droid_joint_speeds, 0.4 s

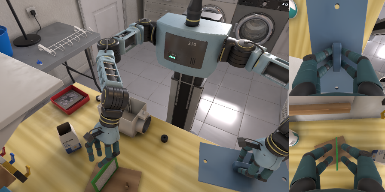R joints 92 9 -88 56 -113 74 -37, 687 -53 196, 50 -3 -86, -5 -100 0, 20, tips 19 -18 131, 19 18 131, -19 18 131, -19 -18 131. L joints 82 72 -71 94 97 -96 38, 480 372 196, 5 -17 -98, -97 -26 0, 14, tips 19 15 131, 19 -15 130, -19 -15 130, -19 15 130. Torso joints 765. Base. Camera 859 220 756, -62 -36 -69, -50 87 -1

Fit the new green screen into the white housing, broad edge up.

[-0.11, -0.02, -0.06, -0.03, -0.06, -0.12, 0.04, 0.82, 0.000, 0.000, 0.000, 0.000, 0.000, 0.000, 0.000, 0.000, 0.000, 0.000, 0.000, 0.000, 0.00, 0.00, 0.00, 0.00, 0.00, 0.00, 0.00, 1.00, 0.000, 0.000, 0.000, 0.000, 0.000, 0.000, 0.000, 0.000, 0.000, 0.000, 0.000, 0.000, 0.000, 0.000, 0.000, 0.000]
